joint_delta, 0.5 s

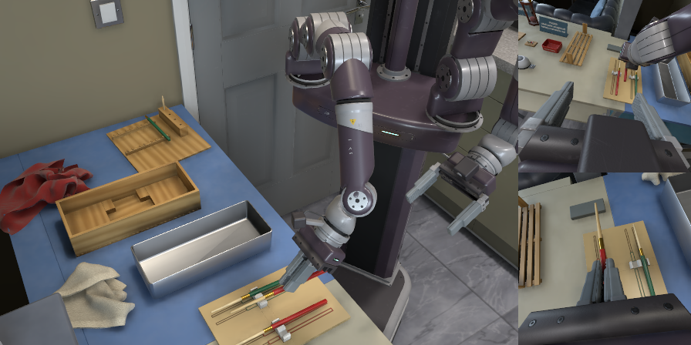R joints -37 62 6 76 -69 41 -55, 580 28 142, 57 -34 -75, -52 -85 -1, 8. L joints 42 1 45 130 -70 -61 5, 383 232 276, 79 -39 -47, -44 -90 2, 94. Torso joints 801. Base. Camera 1156 295 971, -66 -38 -65, -50 86 0

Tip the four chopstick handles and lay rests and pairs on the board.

R483697474309488530487492 L500500500500499499499500
